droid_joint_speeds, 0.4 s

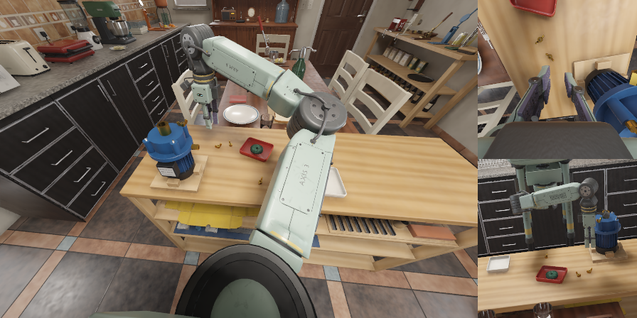R joints 28 107 -76 85 -73 106 -18, 736 157 150, -1 -1 -100, -98 19 1, 26. Torso joints 600. Base. Head 5 47. Camera 235 7 489, 68 6 -73, 9 -100 0

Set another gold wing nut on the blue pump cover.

[0.07, -0.19, -0.20, 0.09, -0.17, -0.22, -1.73, 0.78, -0.002, 0.000, 0.000, 0.000, 0.00, 0.00]
